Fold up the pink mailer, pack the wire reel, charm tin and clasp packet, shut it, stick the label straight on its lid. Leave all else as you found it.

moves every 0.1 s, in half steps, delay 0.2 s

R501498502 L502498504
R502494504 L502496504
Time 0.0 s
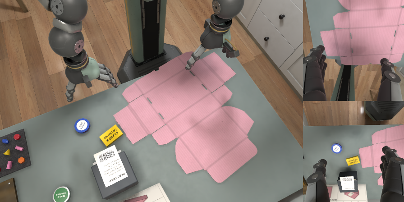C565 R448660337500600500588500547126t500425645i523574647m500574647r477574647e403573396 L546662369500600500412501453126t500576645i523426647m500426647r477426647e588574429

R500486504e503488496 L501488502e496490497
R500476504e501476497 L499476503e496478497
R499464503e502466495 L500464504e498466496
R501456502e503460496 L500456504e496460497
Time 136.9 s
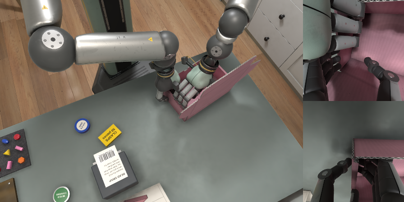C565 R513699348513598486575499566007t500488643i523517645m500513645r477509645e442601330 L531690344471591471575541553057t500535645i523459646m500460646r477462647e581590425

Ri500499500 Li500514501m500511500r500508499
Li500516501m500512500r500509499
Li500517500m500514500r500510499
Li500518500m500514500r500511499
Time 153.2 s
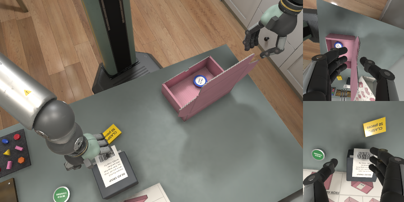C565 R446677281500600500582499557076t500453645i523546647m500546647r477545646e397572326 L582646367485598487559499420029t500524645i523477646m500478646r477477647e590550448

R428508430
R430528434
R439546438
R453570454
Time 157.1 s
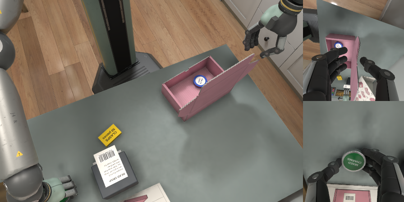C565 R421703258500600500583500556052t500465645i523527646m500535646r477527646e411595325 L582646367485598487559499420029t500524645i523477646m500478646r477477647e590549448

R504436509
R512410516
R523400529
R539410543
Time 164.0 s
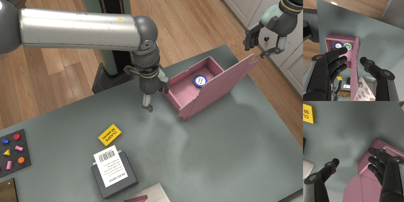C565 R499676335513599490538505592069t500456645i523542647m500543647r477543647e426575324 L582646367485598487559499420029t500524645i523477646m500478646r477477647e590549448

R464498480500464504500
R464498480501462506500
R464500482501462506500
R464500480501464506500
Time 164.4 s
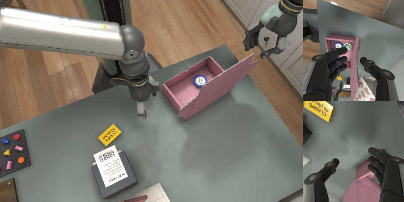C565 R491677330511599493510505599069t500456645i523542647m500543647r477543647e418572324 L582646367485598488559499420029t500524645i523477646m500478646r477477647e590550448

R464498482500464504500
R464500480500464504500
R464500482501464506500
R464500482501462506500
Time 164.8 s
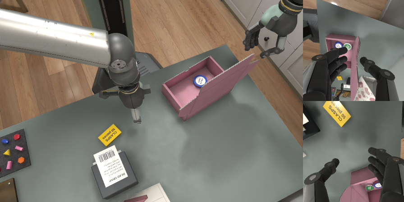C565 R482677325508600497478505597069t500456645i523542647m500543647r477543647e410571324 L582646367485598487559499420029t500524645i523477646m500478646r477477647e590550448

R462504481500462504500
R461508479500464504500e490492503
R461512479500464504500
R456524477498464505500
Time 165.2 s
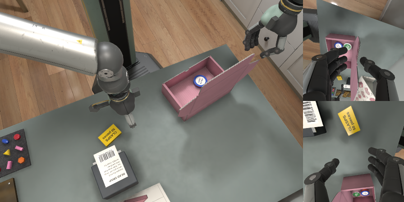C565 R475677321505600499454503589069t500456645i523542647m500543647r477543647e407571325 L582646367485598487559499420029t500524645i523477646m500478646r477477647e590550448

R450540475498466505500e480532501
R454564478500478504500e482560500
R461580483501492502500e485564501 Le499504494
R476554492
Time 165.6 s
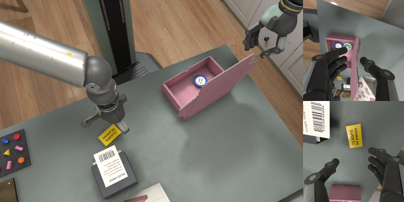C565 R464685314500600500431500572069t500456645i523542647m500543647r477543647e401576325 L582646367485598487559499420029t500524645i523477646m500478646r477477647e590549448

hold
hold
R500496504
hold
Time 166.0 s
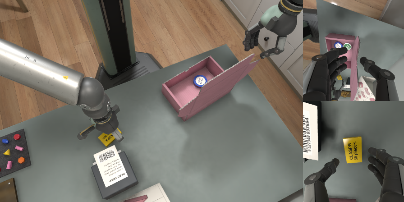C565 R460695312500600500429500571069t500456645i523542647m500543647r477543647e400581325 L582646367485598488559499420029t500524645i523477646m500478646r477477647e590550448

hold
hold
R498498501
hold
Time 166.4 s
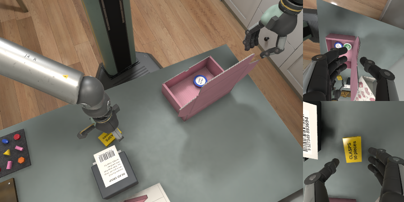C565 R460695312500600500429500571069t500456645i523542647m500543647r477543647e400581325 L582646367485598487559499420029t500524645i523477646m500478646r477477647e590550448

hold
hold
R501518506500498500500t500502500
R503536510500496500500t500505500i500498500m500497500r500498500
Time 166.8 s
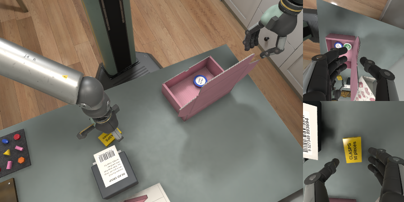C565 R460695312500600500429500571069t500456645i523542647m500543647r477543647e400581325 L582646367485598488559499420029t500524645i523477646m500478646r477477647e590550448

R502540508t500501500i500499500m500499500r500500499
R502532504m500499500r500499500
R502520504
R499506503
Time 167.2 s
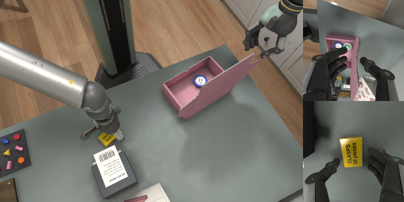C565 R460703313500600500428500570066t500458645i523542647m500542647r477542646e403585325 L582646367485598488559499420029t500524645i523477646m500478646r477477647e590550448

Rr500499500
hold
Rt500502500i500498500m500498500r500498500
Rt500505500i500495500m500495500r500495500
Rt500509500i500491500m500491500r500491500
Rt500511500i500488500m500489500r500489500
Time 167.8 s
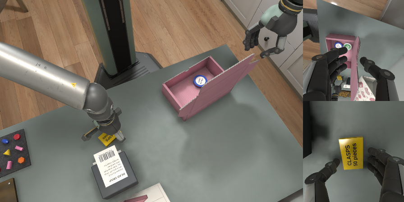C565 R460703313499600500428499570065t500458645i523541647m500541647r477541647e403585325 L582646367485598487559499420029t500524645i523477646m500478646r477477647e590550448

Rt500512500i500488500m500488500r500488500
Rt500501500i500499500m500499500r500499500
Rt500505499i500498499m500498499r500498499
Rt500509498i500497499m500496499r500497499
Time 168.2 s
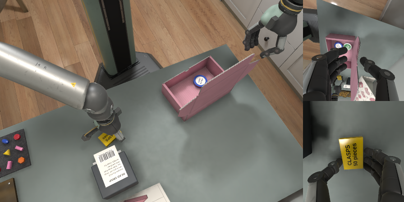C565 R460703313500600500428500570047t500467645i523532647m500531647r477532647e403585325 L582646367485598487559499420029t500524645i523477646m500478646r477477647e590550448

Rt500511497i500495499m500494499r500495499
hold
Rt500510498i500494499m500493499r500494499
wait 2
R500468504
R505434506
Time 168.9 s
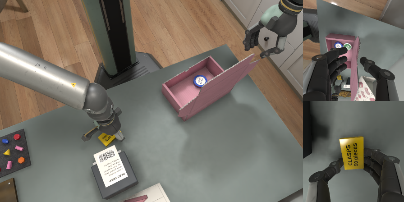C565 R460703313500600500428500570043t500469644i523530646m500530646r477530646e403585325 L582646367485598487559499420029t500524645i523477646m500478646r477477647e590550448

R516412510
R528404517e506454499
R546416527500502500500e529458495
R564432536500504500500
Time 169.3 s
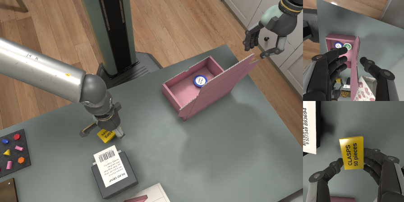C565 R463689315500600500428500570043t500469644i523530646m500530646r477530646e400577325 L582646367485598488559499420029t500524645i523477646m500478646r477477647e590550448

R579458544501504502500
R587480547501506502500
R591492551500508500500
R591498551500508500500
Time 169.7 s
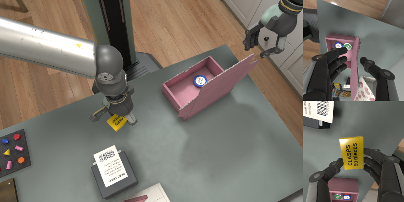C565 R475677322500600500430500571043t500469644i523530646m500530646r477530646e409573324 L582646367485598488559499420029t500524645i523477646m500478646r477477647e590550448

R592500553500508500500e601506507
R591500551499508498500e600506514
R591500549499508498500e595508518
R589500550500508500500e596512524
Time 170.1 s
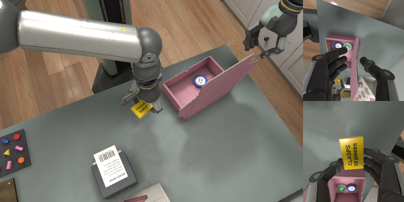C565 R496676332500600500434499576043t500469644i523530646m500530646r477530646e430574324 L582646367485598488559499420029t500524645i523477646m500478646r477477647e590550448

R589500550500508500500e594512530
R591502549499508498500e590512534
R587510547499508498500e589516541 Le497498495
R576522543500508500500
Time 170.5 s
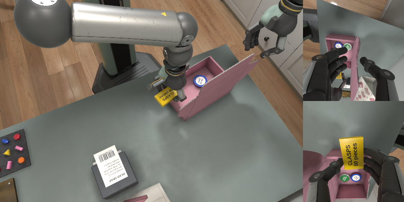C565 R519677345500600500440500580043t500469644i523530646m500530646r477530646e456576331 L582646367485598487559499420029t500524645i523477646m500478646r477477647e590550448

R550544529
R520572515
R504582503
R496580500
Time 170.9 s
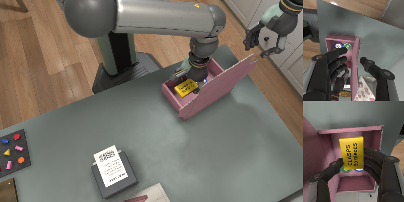C565 R534685353499600500444499583043t500469644i523530646m500530646r477530646e469584339 L583646367485598487559499420029t500524645i523477646m500478646r477477647e590549448

R496562500
R496544502
R496520502
hold
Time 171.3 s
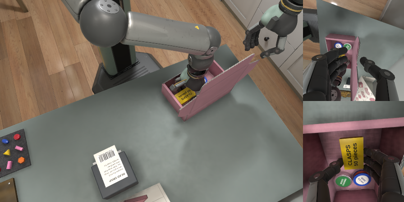C565 R534701353500600500443500582043t500469644i523530646m500530646r477530646e471593342 L582646367485598487559499420029t500524645i523477646m500478646r477477647e590549448

hold
hold
hold
R498500501t500508499i500497500m500496500r500496500
R498502501t500503500i500499500m500499500r500499500
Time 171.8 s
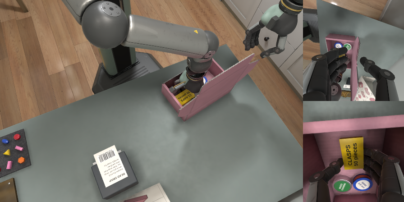C565 R534702353500600500443500582043t500469645i523530646m500530646r477530646e471594342 L582646367485598487559499420029t500524645i523477646m500478646r477477647e590549448

R498500501t500499500i500501500m500501500r500501500
hold
R497498499t500499500i500501500m500501500r500501500
R496490500t500499500i500501500m500501500r500501500
R496462502t500497500i500503500m500503500r500503500
R498430501t500493500i500506500m500506500r500506500
R496408500500502500500
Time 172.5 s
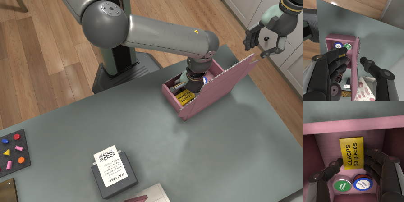C565 R534701353500600500443500582047t500467645i523532646m500532646r477531646e470592341 L582646367485598487559499420029t500524645i523477646m500478646r477477647e590549448

R492398497500504500500r500504500e486440485
R479402488499508498500t500498500e475426481 Le497502495
R461410479499514498500e460424477
R446416471496522497500e446426475
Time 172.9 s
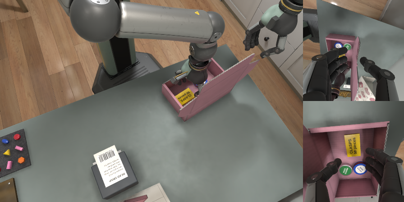C565 R533683352500600500445500583058t500461645i523537646m500537646r477536646e467582338 L582646367485598487559499420029t500524645i523477646m500478646r477477647e590549448

R437420466496524497500e439426479
R437424466498524496500e433438481
R444424463498522496500e432434488
R459430451502512495500e437446493
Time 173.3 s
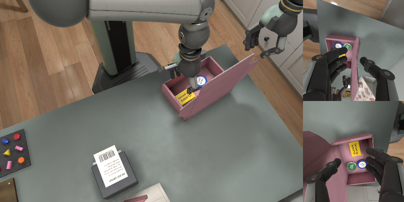C565 R521663345503600497459504591058t500461645i523537646m500537646r477537646e451562331 L582646367485598488559499420029t500524645i523477646m500478646r477477647e589549448

R481436438506498490500e443470492
R508456434510482488500e463490493
R528478438513472489500
R537488444511468490500
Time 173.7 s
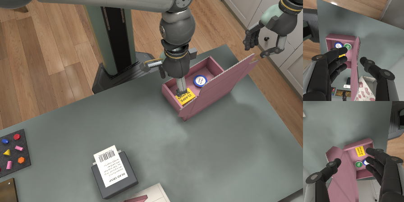C565 R515649335508600498466504594058t500461645i523537646m500537646r477537646e439554330 L582646367485598487559499420029t500524645i523477646m500478646r477477647e589549448

R539492452510470488500
R522494472505482493500
hold
R496498502499500498500
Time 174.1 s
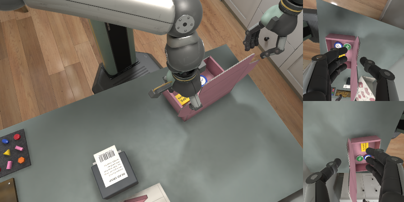C565 R523646322515598511445500583058t500461645i523537646m500537646r477537646e441555330 L582646367485598488559499420029t500524645i523477646m500478646r477477647e589549448

R497498504
R499506503t500502500i500499500m500498500r500498500 L500506500t500499500i500501500m500501500r500503499
R501540502501500502500t500505500i500495500m500495500r500495500 L506540488501504502500t500496500i500505500m500504500r500506499
R503574501 L510572480501506502500r500506500e500556458
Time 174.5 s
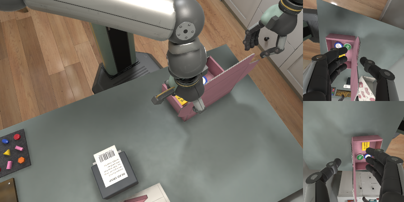C565 R523645322516598511444500583058t500461645i523537646m500537646r477537646e440555329 L582646367485598487559498420029t500524645i523477646m500478646r477477647e589549448

R503576501t500505500i500495500m500495500r500495500 L508572485503504501500t500496500i500505500m500504500e502562463
R500554500t500505500i500495500m500495500r500495500 L503554496t500496500i500505500m500505500r500505500e501540479
R497524504t500505500i500495500m500495500r500495500 L496526502t500496500i500505500r500505500e500518491
R495504507500504500500t500505500i500495500m500495500r500495500 L495506507497496499500t500496500i500505500m500505500r500505500
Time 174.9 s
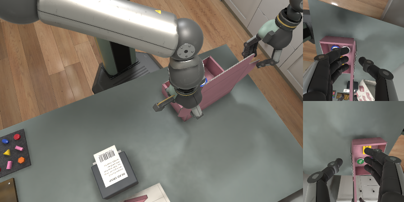C565 R524660321515598512444499583049t500466645i523532646m500532646r477532646e444563328 L584660364484598490557501418021t500521645i523482646m500482646r477483647e590559442

R494496512500522500500t500505500i500495500m500495500r500495500 L491494509497478499500t500496500i500505500m500505500r500505500
R493498517500542500500t500505500i500496500m500495500r500495500 L487498511500458500500t500496500i500505500m500505500r500505500
R493498517500552500500t500505500i500496500m500495500r500496500 L486500511502448499500t500496500i500505500m500505500r500505500
R493498517500554500500t500505500i500496500m500495500r500496500 L484498512502448499500t500501500i500505500m500505500r500505500
